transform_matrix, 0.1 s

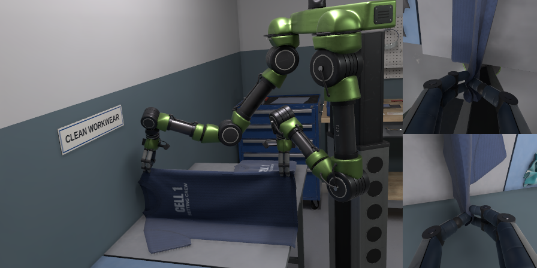R 683 -337 241, 30 20 -93, 38 87 31, 0, tips 0 -6 142, 12 7 144, -12 7 144. L 158 -47 241, 8 14 -99, -45 -88 -16, 0, tips 0 6 142, 12 -9 144, -12 -8 144. Base. Camera 707 1365 805, -16 -96 -25, -98 18 -9
right matrix: -0.876 0.381 0.295 0.683 0.447 0.871 0.205 -0.337 -0.179 0.311 -0.933 0.241; gripper: 0.000; thumb: 0.000 -0.006 0.142; index: 0.012 0.007 0.144; middle: -0.012 0.007 0.144
left matrix: 0.891 -0.448 0.076 0.158 -0.454 -0.880 0.142 -0.047 0.003 -0.161 -0.987 0.241; gripper: 0.000; thumb: 0.000 0.006 0.142; index: 0.012 -0.009 0.144; middle: -0.012 -0.008 0.144
base: 0.000 0.000 0.000

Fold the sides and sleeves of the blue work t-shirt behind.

right matrix: -0.875 0.376 0.307 0.689 0.448 0.868 0.214 -0.326 -0.186 0.325 -0.927 0.252; thumb: 0.000 0.015 0.128; index: 0.012 -0.010 0.135; middle: -0.012 -0.012 0.135
left matrix: 0.891 -0.446 0.085 0.164 -0.454 -0.878 0.154 -0.036 0.006 -0.176 -0.984 0.252; thumb: 0.000 -0.016 0.128; index: 0.012 0.010 0.135; middle: -0.012 0.011 0.134
